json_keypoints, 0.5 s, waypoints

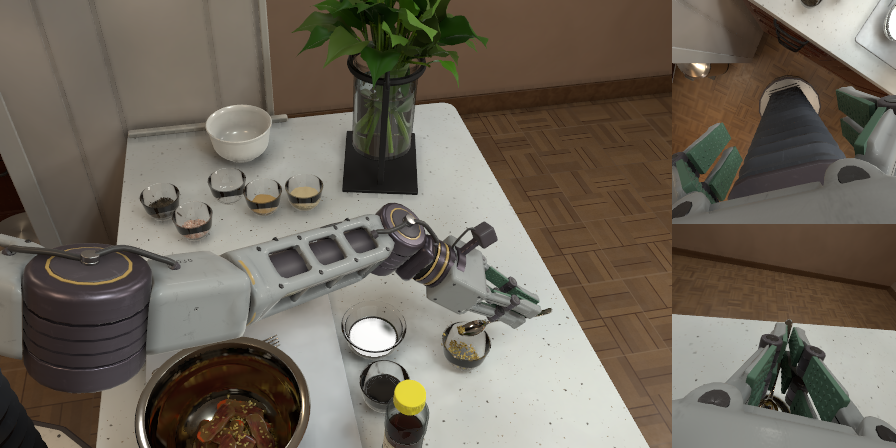R 615 -859 124, 43 -71 -55, -86 -50 -2, 6. L 348 -49 347, 0 0 -100, 0 -100 0, 112. Camera -20 -975 851, 60 41 -69, 56 -83 0
{"right": {"points": [562.8, -773.5, 190.4, 625.9, -852.7, 124.7, 603.4, -865.9, 124.1]}, "left": {"points": [348.5, -49.5, 467.0, 348.3, -115.2, 346.9, 348.3, 16.8, 347.1]}}

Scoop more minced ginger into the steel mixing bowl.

{"right": {"points": [556.9, -748.2, 156.5, 606.2, -852.5, 122.0, 587.4, -858.8, 119.9]}, "left": {"points": [348.7, -49.5, 466.9, 348.6, -115.4, 346.8, 348.6, 16.6, 346.9]}}
